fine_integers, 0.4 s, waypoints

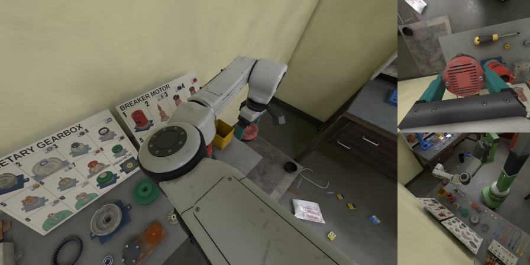R 849 -33 216, 0 0 -100, -58 82 0, 83. Base. Head -6 52. Camera 517 187 650, 61 -6 -79, -10 -99 0
84890,-3303,21629,9527,-29891,-46,8319,0,0,0,-1040,9078

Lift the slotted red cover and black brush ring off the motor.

84786,-6325,12488,9540,-29914,0,7322,6,-16,-5,-1044,9078
